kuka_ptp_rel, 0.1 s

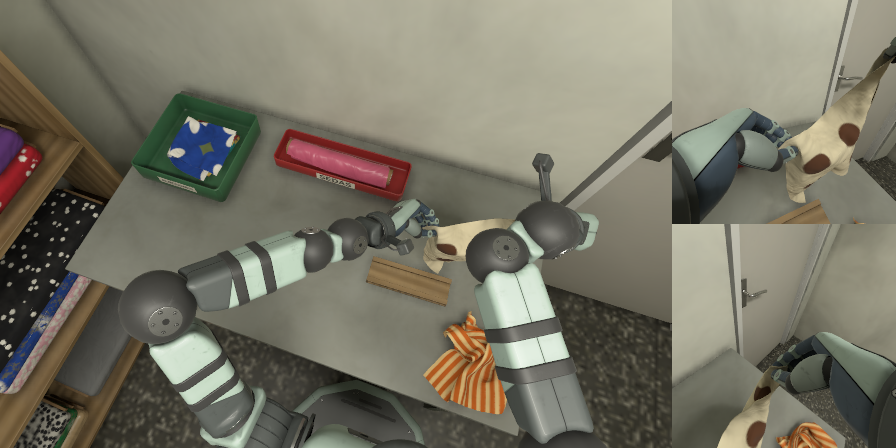R joints 162 -12 29 68 73 -48 50, 543 -131 366, 50 17 -85, 18 -98 -8, 0, tips 12 37 103, 17 46 105, 3 45 104, -11 42 102. L joints 159 32 33 118 6 0 22, 510 37 257, 9 -77 -63, -100 -6 -6, 0, tips 13 -35 103, 17 -47 105, 3 -48 104, -10 -44 102. Torso joints 592. Base. Camera 164 101 957, 38 15 -91, 35 -94 -1

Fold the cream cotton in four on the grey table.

R: PTP_REL {A1 0.00, A2 -0.62, A3 0.12, A4 0.84, A5 0.98, A6 0.43, A7 1.23}
L: PTP_REL {A1 1.79, A2 -0.58, A3 0.25, A4 -1.99, A5 2.53, A6 -4.12, A7 -1.42}
